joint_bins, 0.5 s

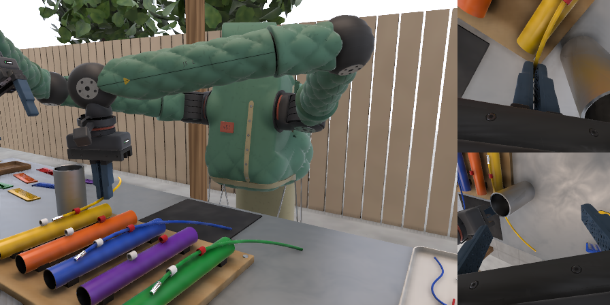R joints 101 37 -83 78 116 -85 34, 901 -135 1044, -1 47 -88, 18 -87 -47, 110. L joints 113 25 -113 87 115 -80 73, 843 51 909, -5 -2 -100, 31 -95 0, 4. Torso joints 466. Camera 1313 587 1127, -86 -46 -20, -47 88 0

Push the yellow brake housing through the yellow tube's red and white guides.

128 128 128 128 128 128 128 255 127 128 128 126 128 127 126 0 128
